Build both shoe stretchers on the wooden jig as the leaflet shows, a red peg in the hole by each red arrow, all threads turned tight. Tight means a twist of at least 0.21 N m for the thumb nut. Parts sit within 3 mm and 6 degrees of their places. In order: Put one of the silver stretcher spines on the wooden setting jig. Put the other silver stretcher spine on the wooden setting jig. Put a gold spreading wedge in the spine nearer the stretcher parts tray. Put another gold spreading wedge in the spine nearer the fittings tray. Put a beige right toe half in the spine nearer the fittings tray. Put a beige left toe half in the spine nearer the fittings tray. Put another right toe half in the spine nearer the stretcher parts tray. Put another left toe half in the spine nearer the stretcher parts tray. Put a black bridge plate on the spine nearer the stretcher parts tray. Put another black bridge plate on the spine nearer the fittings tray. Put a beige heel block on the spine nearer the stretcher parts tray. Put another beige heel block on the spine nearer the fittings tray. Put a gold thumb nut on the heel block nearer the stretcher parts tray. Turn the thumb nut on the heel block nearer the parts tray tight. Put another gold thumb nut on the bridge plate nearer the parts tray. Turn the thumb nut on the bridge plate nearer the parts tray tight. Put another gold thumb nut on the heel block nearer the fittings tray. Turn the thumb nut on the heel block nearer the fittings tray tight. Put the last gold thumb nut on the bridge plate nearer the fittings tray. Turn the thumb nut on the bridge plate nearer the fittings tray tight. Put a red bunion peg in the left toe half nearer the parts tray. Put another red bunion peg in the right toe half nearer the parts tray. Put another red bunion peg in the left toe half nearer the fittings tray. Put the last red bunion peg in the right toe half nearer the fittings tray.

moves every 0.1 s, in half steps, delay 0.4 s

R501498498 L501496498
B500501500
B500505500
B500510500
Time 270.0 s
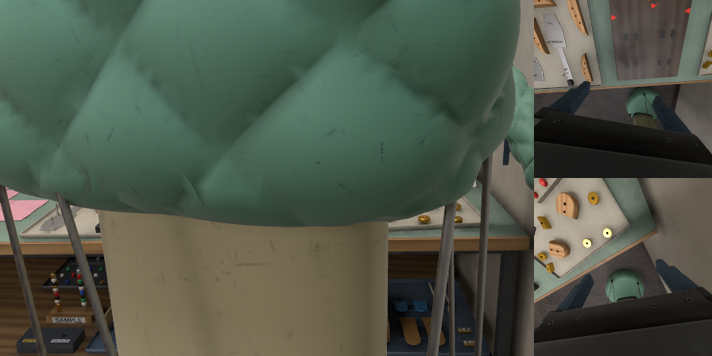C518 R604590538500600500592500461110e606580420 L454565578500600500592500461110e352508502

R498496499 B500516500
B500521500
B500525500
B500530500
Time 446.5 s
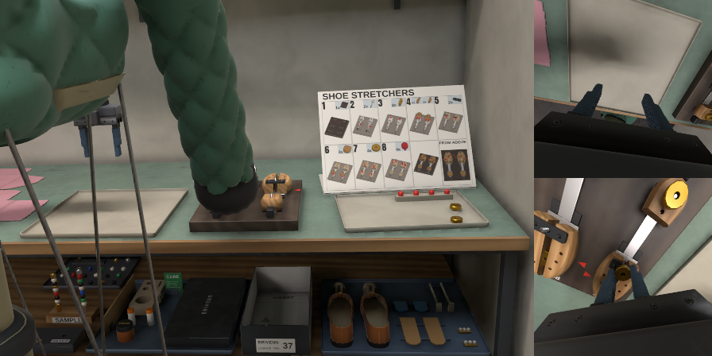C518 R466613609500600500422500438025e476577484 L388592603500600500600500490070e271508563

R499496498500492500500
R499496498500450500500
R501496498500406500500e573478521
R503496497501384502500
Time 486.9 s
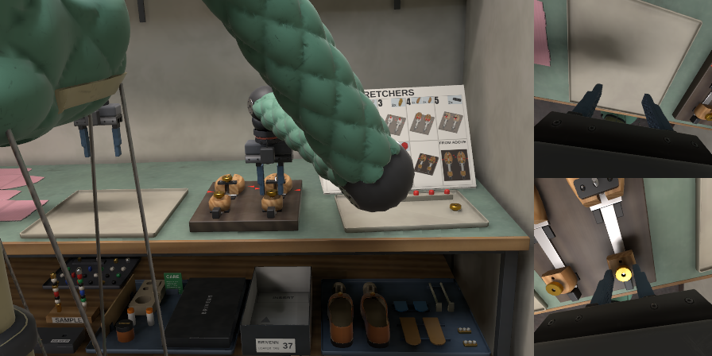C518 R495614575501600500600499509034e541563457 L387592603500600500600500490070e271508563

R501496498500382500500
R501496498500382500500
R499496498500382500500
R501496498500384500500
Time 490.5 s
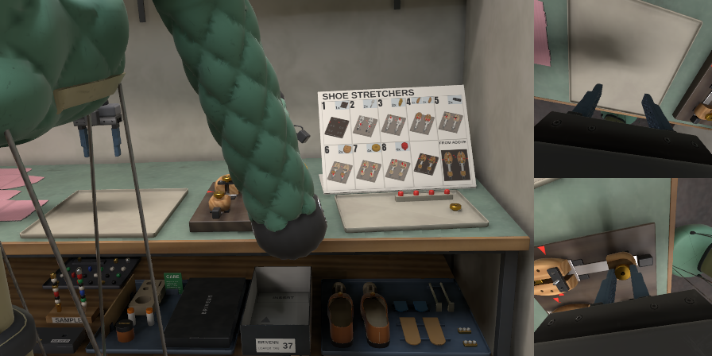C518 R495614576500600500473500404025e492587452 L387592603500600500600500491070e271508563

R501500496500568500500
R501500498501538502500
hold
R501500498500502500500
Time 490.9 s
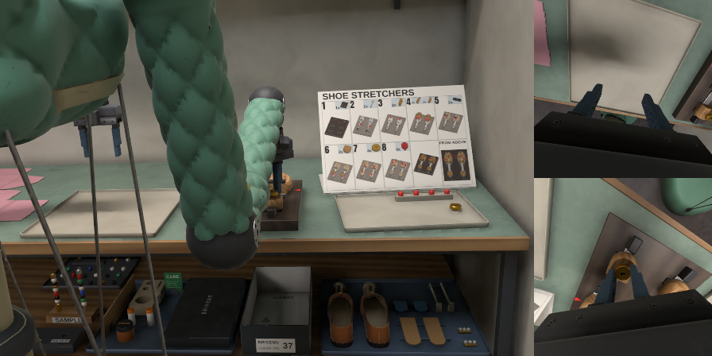C518 R495614576501600500409501458025e468589455 L387592603500600500600500490070e271508563

hold
hold
R499500498500498500510
R499500498500498500509
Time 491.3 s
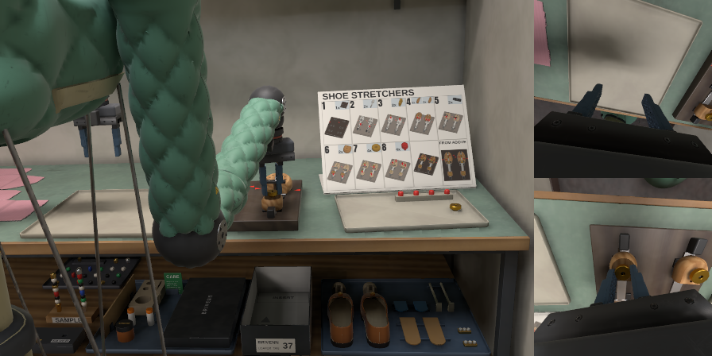C518 R495614575500600500402500482025e462588457 L387592603500600500600500490070e271508563

hold
hold
R502494499500472500500e537500504
R502494499500426500500
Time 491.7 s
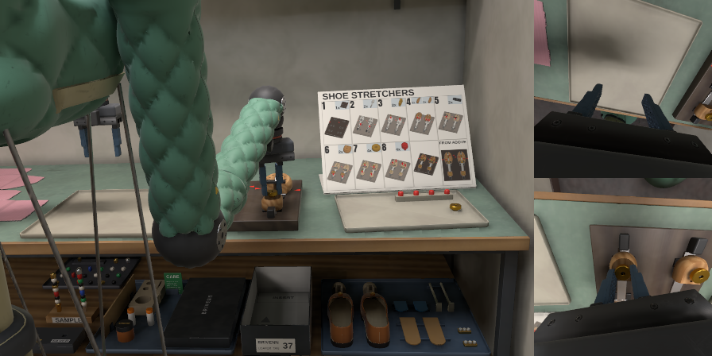C518 R495614575501600500402500482035e462588456 L387592603500600500600500490070e271508563

R503496497500392500500e616496489
R501498498501380502500
R503498497501378502500e626482497
R501496498501380502500
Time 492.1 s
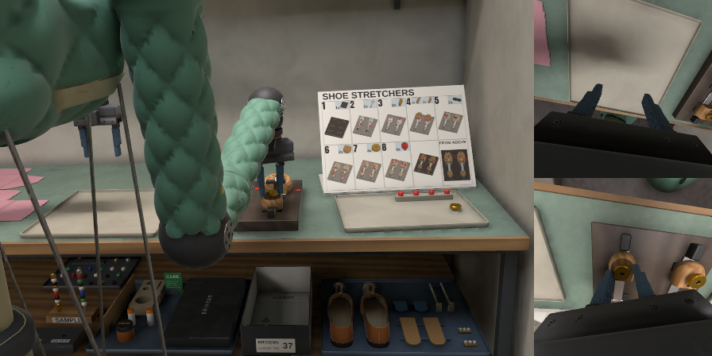C518 R495614576501600500409501458034e470589455 L387592603500600500600500490070e271508563

R499496498499378502500
R499496498499380502500e613460515
R501496498501382502500
R501496498501382502500
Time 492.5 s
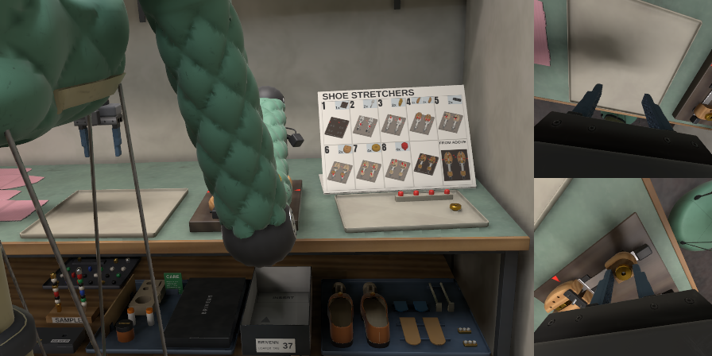C518 R495614575501600500475500403034e496586451 L388592603500600500600500490070e271508563

R501496498501380502500
R501496498501380502500
R499496498499382502500
R499496498498382501500
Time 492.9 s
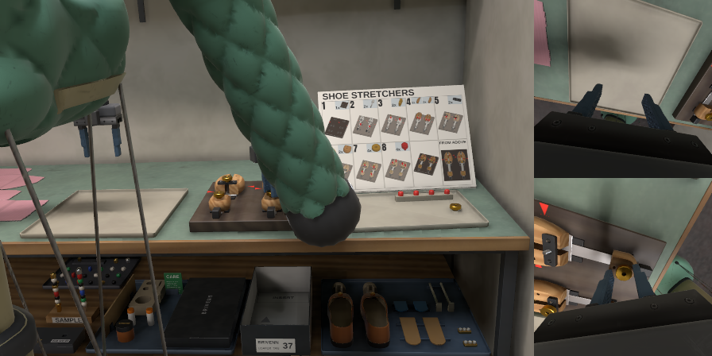C518 R495614576501600500560499420034e519577452 L387592603500600500600500490070e271508563

R502496499500380500500
R501496498501378502500
R501496498501382502500
R501496498501382502500
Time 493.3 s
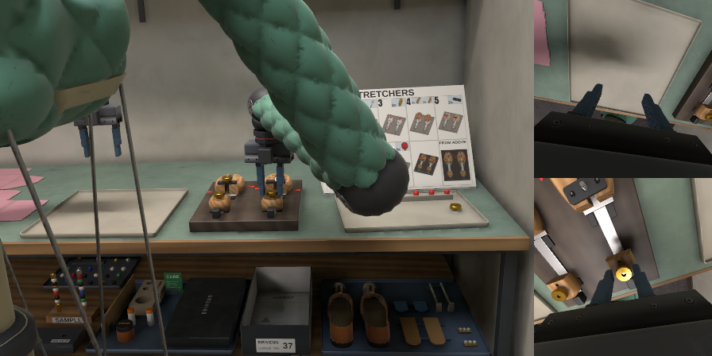C518 R495614575501600500600499496034e537566456 L387592603500600500600500490070e271508563

R501496498498384501500
R501496498500384500500
R501496498500382500500
R499496498500380500500
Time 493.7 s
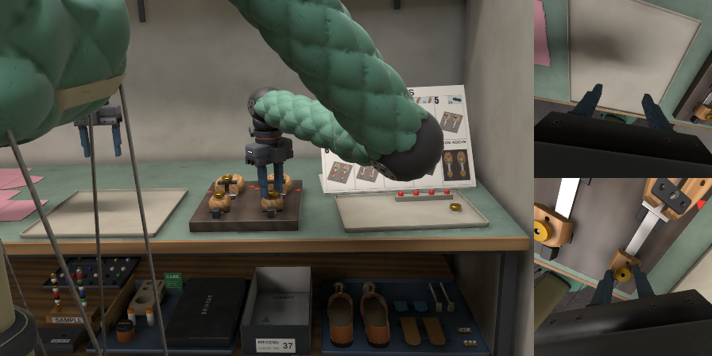C518 R495614575500600500564499577034e550555461 L387592603500600500600500490070e271508563

R501496498498384501500
R501496498499382502500
R499496498501402502500
R501496498500434500500
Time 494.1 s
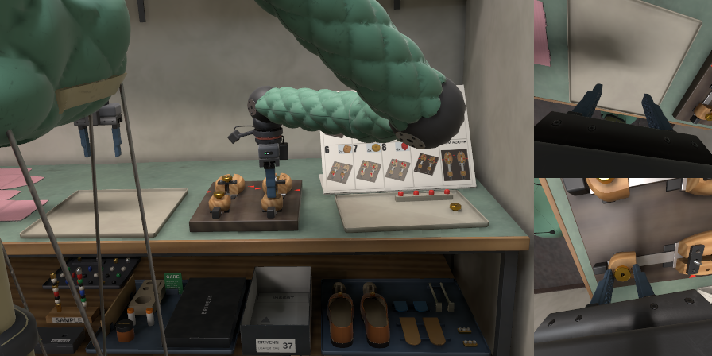C518 R495614576501600500481500598034e558544467 L387592603500600500600500490070e271508562

R501496498500464500466
hold
R501498496
hold
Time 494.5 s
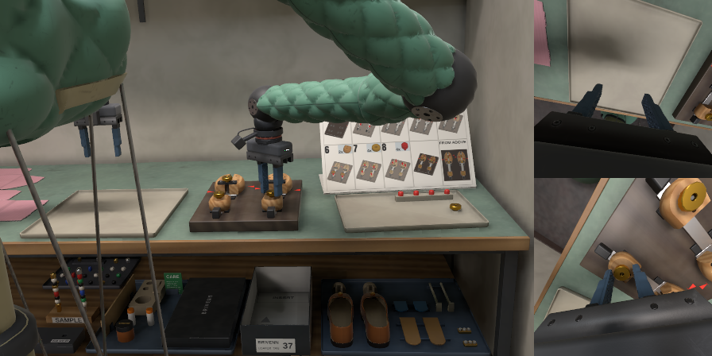C518 R495614576501600500421500562034e563535471 L387592603500600500600500490070e271508562

R501498496501526502500
R499500498501574502500
R499500498500608500500
R499500498500618500500
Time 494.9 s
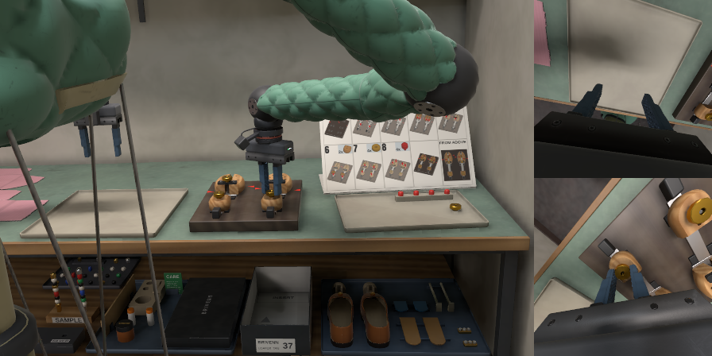C518 R495614576501600500418501557025e563535471 L387592603500600500600500490070e271508562

R499500498502620499500
R499500498502618499500
R499500498502616499500
R499500498502620501500
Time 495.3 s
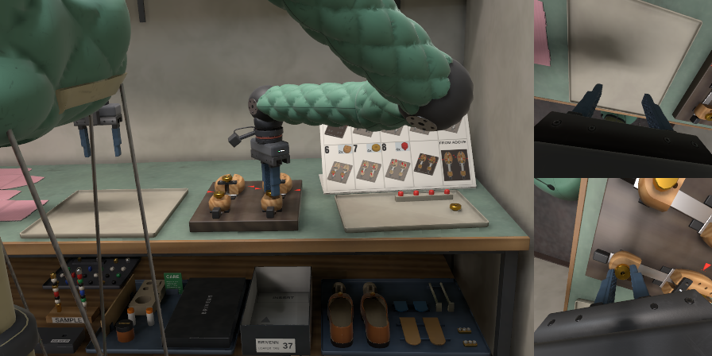C518 R495614576500600500473500596025e559543467 L387592603500600500600500490070e271508562

R499500498502618501500e452548487
R499500498500618500500
R500500500500618500500
R500500500502616499500
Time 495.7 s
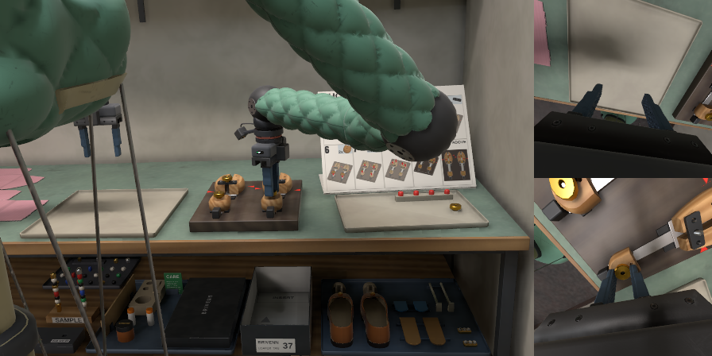C518 R495614575500600500558500581025e551553462 L387592603500600500600500490070e271508562

R500500500502618499500
R500500500502618499500
R500500500502620499500
R500500500502620499500
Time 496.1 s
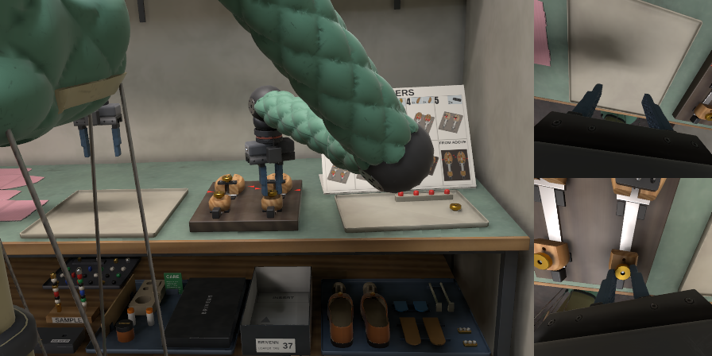C518 R495614575500600500600500505025e539564457 L387592603500600500600500490070e271508562

R500500500500618500500
R502500499500618500500
R502500499502620499500e395538505
R502500499502618499500
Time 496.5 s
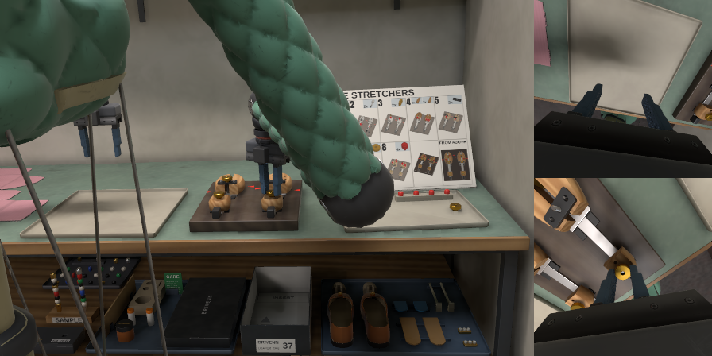C518 R495614575500600500567500425025e522576453 L387592603500600500600500490070e271508563

R501500498500618500500
R501500498500618500500e384522517
R501500498502618499500
R501500498500618500500e381508526
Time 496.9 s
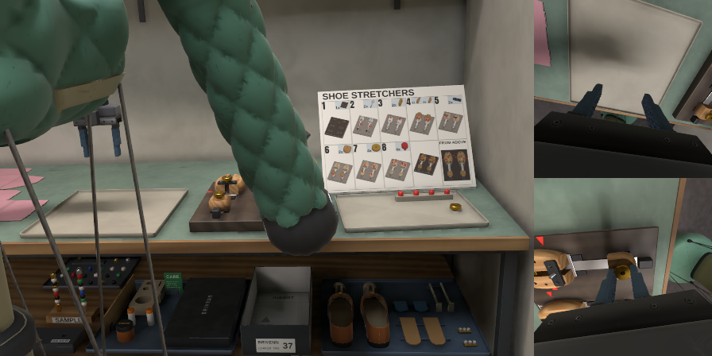C518 R495614576500600500484500401025e500585451 L387592603500600500600500491070e271508563

R501500496500602500500
R501500496500570500500
R501500498500534500500
R501500498500512500500
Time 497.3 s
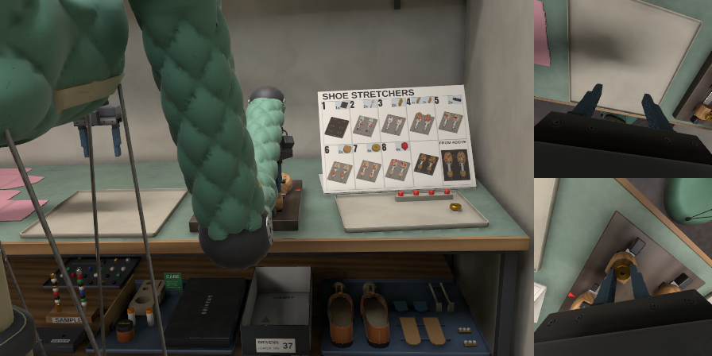C518 R495614576500600500414500450025e474589454 L387592603500600500600500491070e271508563

hold
R501500498500500500500
hold
R499500498500500500510
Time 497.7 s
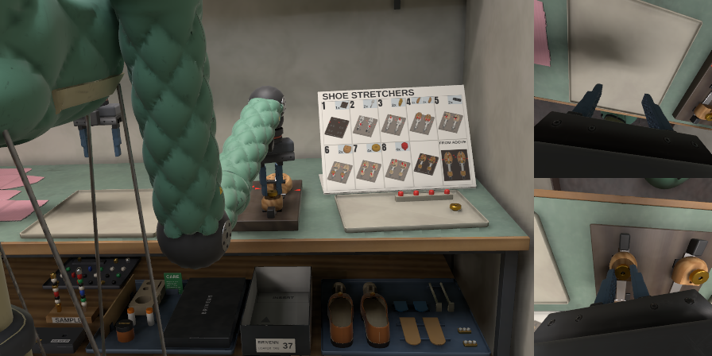C518 R495614576501600500402501482025e464589456 L387592603500600500600500490070e271508563

R499500498500498500509
hold
hold
R502496499501474502500e537498504
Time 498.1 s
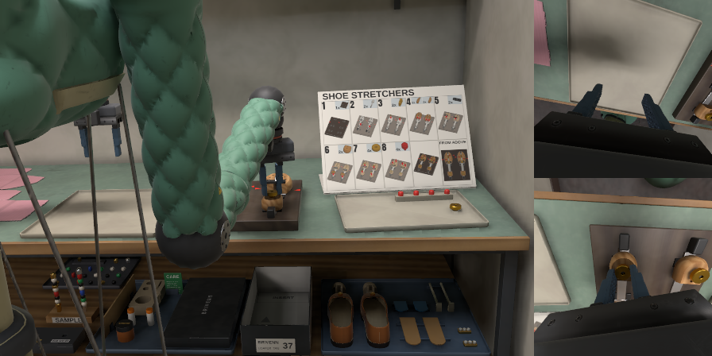C518 R495614576501600500402501482025e463589456 L387592603500600500600500490070e271508563

R501496498500426500500
R503496497500394500500e614494490
R501498498501382502500
R501498498501380502500
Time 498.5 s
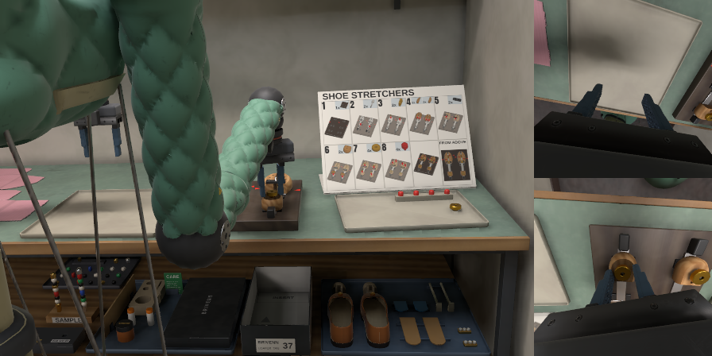C518 R495614576500600500403500474034e466589456 L387592603500600500600500490070e271508563

R501496498501380502500e620472505
R501496498501380502500
R501496498501382502500
R499496498500382500500
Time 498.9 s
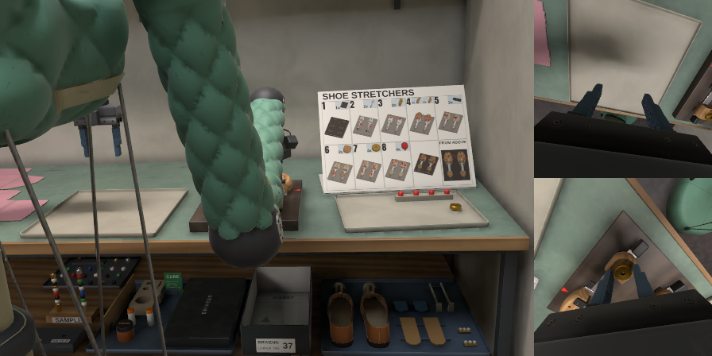C518 R495614576501600500454500411034e491587452 L388592603500600500600500490070e271508563

R501496498500380500500e603450524
R501496498499380502500
R501496498499382502500
R501496498499380502500
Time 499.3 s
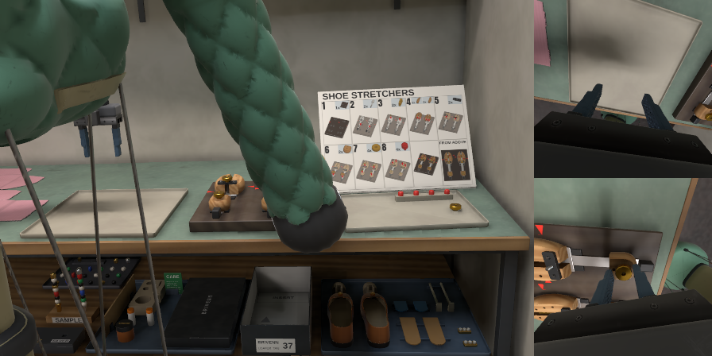C518 R495614576501600500541500409034e515580452 L387592603500600500600500490070e271508563

R501496498501380502500
R501496498501382502500
R501496498500380500500
R502496499500382500500
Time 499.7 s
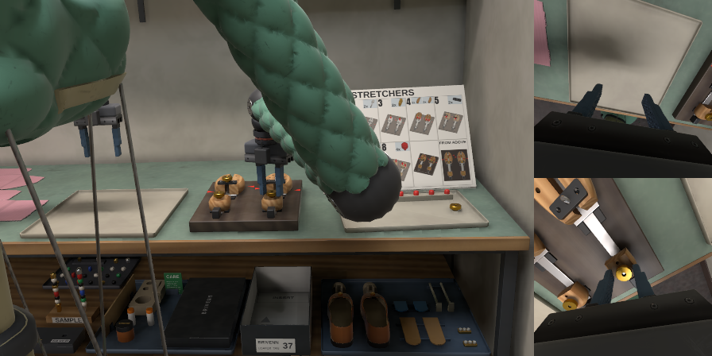C518 R495614575501600500597499475034e534568455 L388592603500600500600500490070e271508563

R500496500500382500500
R501496498498382501500
R501496498499382502500
R501496498501382502500
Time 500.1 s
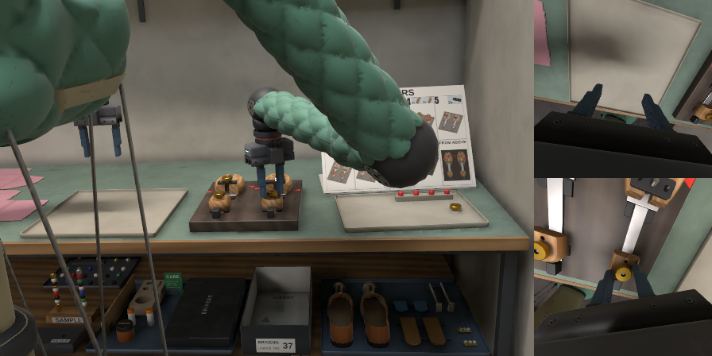C518 R495614576501600500580499560034e548557460 L387592603500600500600500490070e271508563

R499496498500382500500
R501496498500382500500
R501496498500382500500
R501496496500402500500
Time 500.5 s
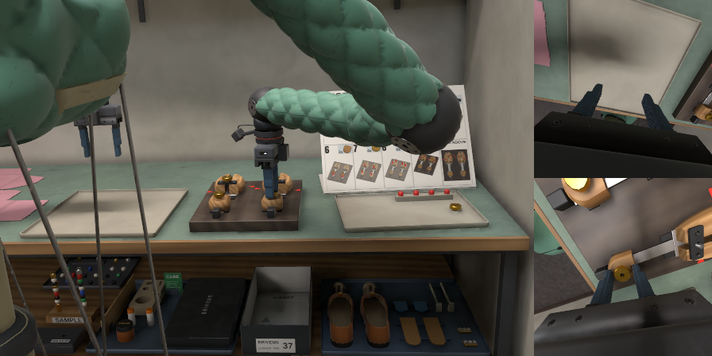C518 R495614576500600500503500600034e557545466 L387592603500600500600500490070e271508562

R501496498501434502500
R501496498499464502466
hold
R499496498500498500500
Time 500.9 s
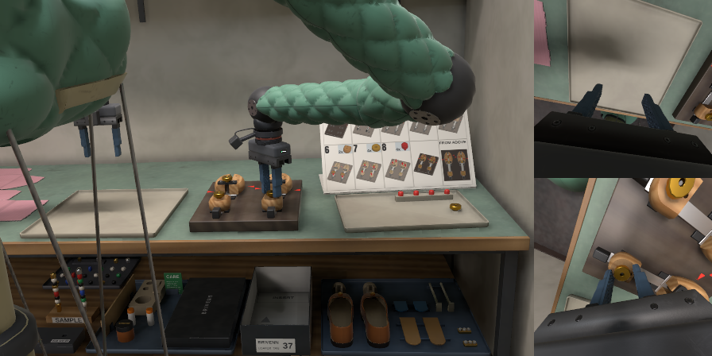C518 R495614575501600500428500569034e563536471 L387592603500600500600500490070e271508562

hold
R499498498500526500500
R501498498502572499500
R501500498502606499500
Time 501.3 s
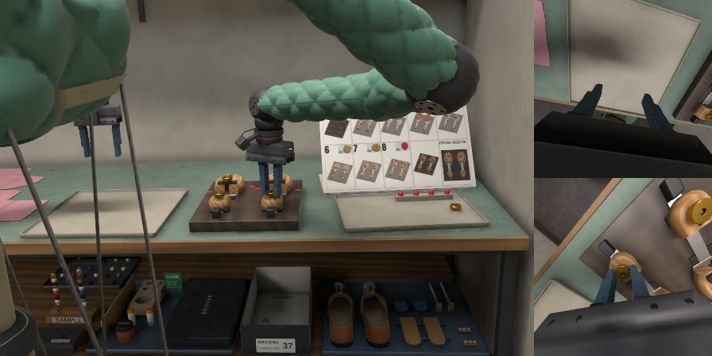C518 R495614575500600500417500556025e564534472 L387592603500600500600500490070e271508562

R501500498500618500500
R499500498500618500500
R499500498500616500500
R499500498500614500500
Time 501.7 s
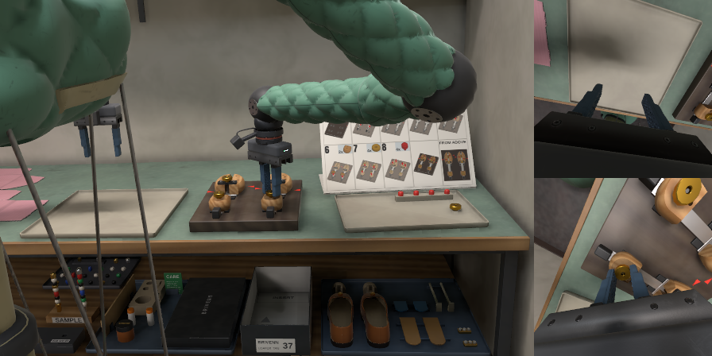C518 R495614576500600500451500587025e561539469 L387592603500600500600500490070e271508562

R501500498500614500500
R499500498500618500500
R499500498500618500500
R499500498500614500500
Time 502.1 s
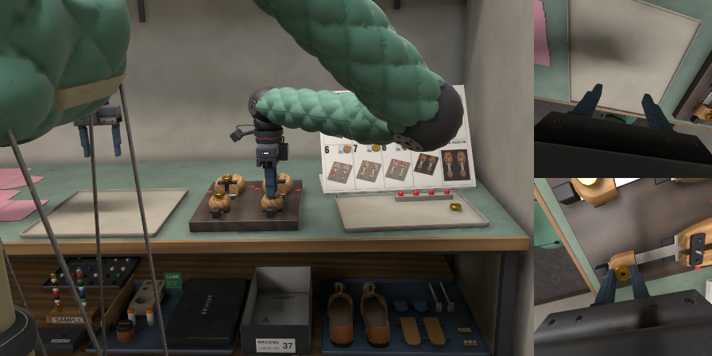C518 R495614576500600500536500593025e554550463 L387592603500600500600500490070e271508562

R501500498500618500500
R499500498500616500500e437548491
R499500498502616499500
R502500499502616499500
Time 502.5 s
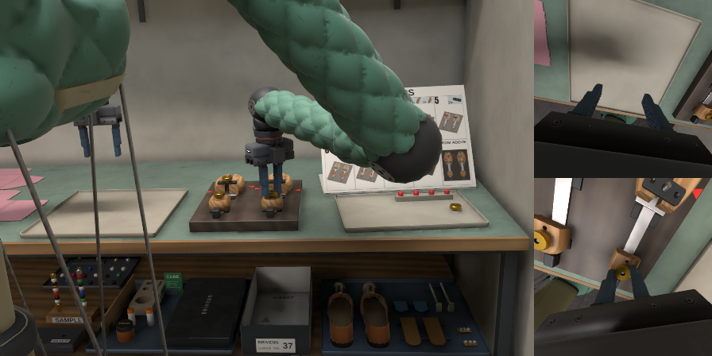C518 R495614575500600500595500531025e543561458 L387592603500600500600500490070e271508562

R499500498500614500500
R499500498500614500500
R499500498500614500500
R499500498500616500500
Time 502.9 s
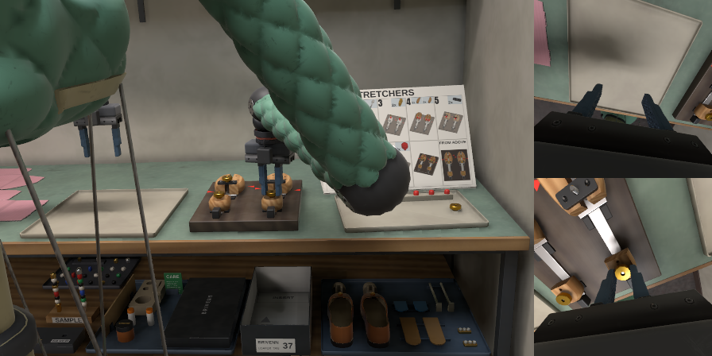C518 R495614575500600500585500447025e529572454 L387592603500600500600500490070e271508563

R499500498500616500500e396534507
R501500498500598500500
R501500498499566498500
R503500497499538498500
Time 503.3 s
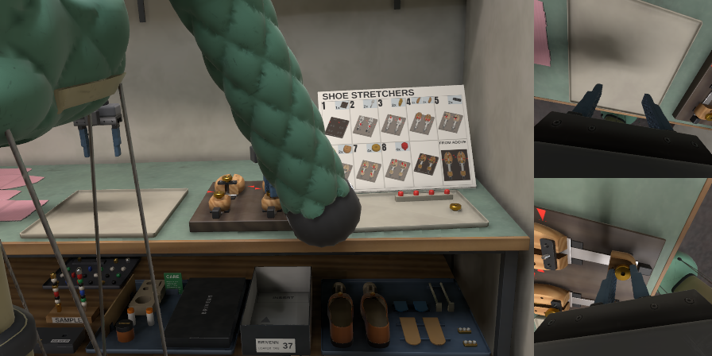C518 R495614575500600500514500401025e508582451 L387592603500600500600500490070e271508563

hold
hold
R501500498
hold
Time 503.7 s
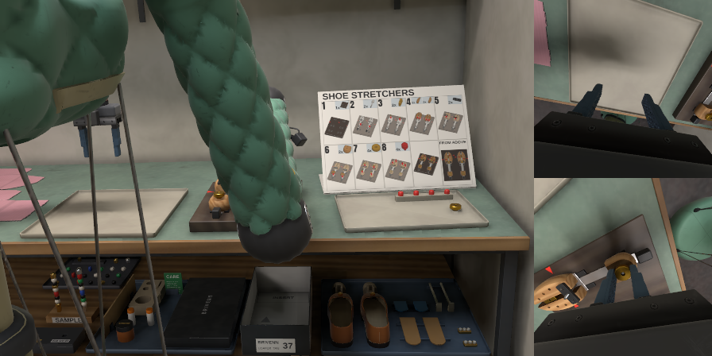C518 R495614576500600500463500407025e495586452 L387592603500600500600500490070e271508563

R501500498500504500510
R501500498500504500509
hold
hold
R499484498
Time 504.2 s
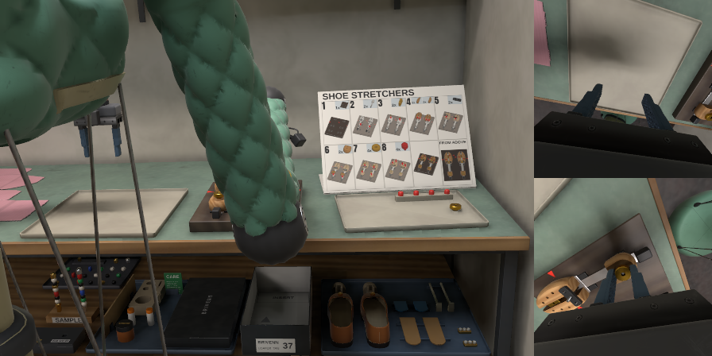C518 R495614575500600500461500408034e494586451 L387592603500600500600500490070e271508563

R501462498502498499500
R523450500500490500500e531488520
R560454499500476500500e564478521
R591468498500466500500e583472513
